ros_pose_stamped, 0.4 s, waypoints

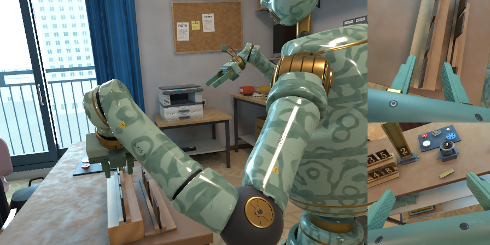R 451 -179 315, 67 50 -54, 59 -81 -1, 110. L 458 411 166, 41 -40 -82, -71 -71 -1, 40. Base. Camera 53 816 394, 47 -86 -22, -88 -47 -7
right_pose: {position: {x: 0.4507, y: -0.1790, z: 0.3147}, orientation: {x: -0.836, y: -0.272, z: -0.453, w: 0.152}}
right_gripper: {position: 0.1100}
left_pose: {position: {x: 0.4582, y: 0.4112, z: 0.1662}, orientation: {x: 0.880, y: -0.366, z: 0.280, w: 0.113}}
left_gripper: {position: 0.0398}
base: {forward: 0.0000, left: 0.0000, turn_left: 0.000}

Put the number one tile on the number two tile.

right_pose: {position: {x: 0.4509, y: -0.1792, z: 0.3145}, orientation: {x: -0.836, y: -0.272, z: -0.453, w: 0.151}}
left_pose: {position: {x: 0.4531, y: 0.4163, z: 0.1581}, orientation: {x: 0.883, y: -0.364, z: 0.275, w: 0.112}}
base: {forward: -0.0001, left: 0.0001, turn_left: 0.000}
